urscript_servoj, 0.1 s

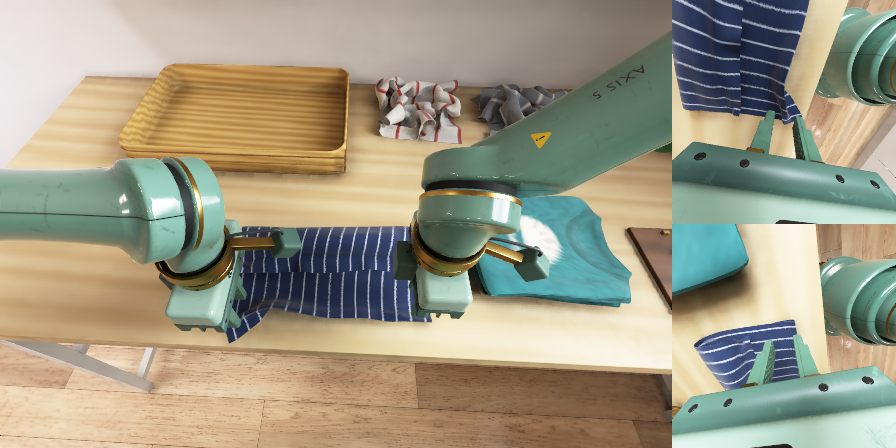R joints 133 17 -133 129 -100 57 -6, 377 -99 822, -1 -1 -100, -100 0 1, 27. L joints 83 43 -82 139 116 -120 46, 349 145 826, 1 0 -100, -100 -1 -1, 27. Torso joints 214. Base. Head 3 54. Camera 195 4 1237, 58 3 -81, 5 -100 0
servoj([2.3169, 0.3042, -2.3129, 2.2454, -1.7518, 0.9922, -0.1086]) # right
rq_move(193) # right
servoj([1.4483, 0.7449, -1.4313, 2.4240, 2.0204, -2.1003, 0.8007]) # left
rq_move(193) # left
set_torso([0.214])
set_base([0.000, 0.000, 0.0000])
set_head([0.0504, 0.9499])

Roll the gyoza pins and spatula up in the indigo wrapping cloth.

servoj([2.2995, 0.2950, -2.3208, 2.2431, -1.7758, 0.9822, -0.0846]) # right
servoj([1.4273, 0.7489, -1.4406, 2.4339, 1.9935, -2.0960, 0.8033]) # left
